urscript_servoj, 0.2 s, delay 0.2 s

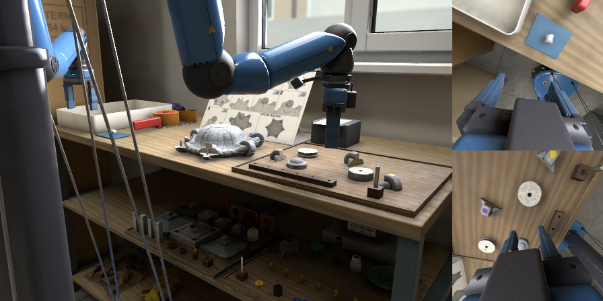R joints 36 4 103 0 -107 44, 384 -432 91, 0 1 -100, -98 -19 0, 44. L joints 29 10 101 0 -111 -29, 438 414 120, 0 0 -100, 0 -100 0, 94. Torso joints 734. Base. Camera -498 -594 296, 87 43 -25, 44 -90 -1
servoj([0.6243, 0.0615, 1.8025, 0.0083, -1.8688, 0.7624]) # right
rq_move(135) # right
servoj([0.5064, 0.1729, 1.7572, 0.0013, -1.9295, -0.5045]) # left
rq_move(0) # left
set_torso([0.734])
set_base([0.000, 0.000, 0.0000])

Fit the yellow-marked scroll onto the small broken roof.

servoj([0.8580, 0.1673, 1.6574, 0.0018, -1.8236, 1.0522]) # right
rq_move(134) # right
set_base([0.000, 0.000, 0.0003])
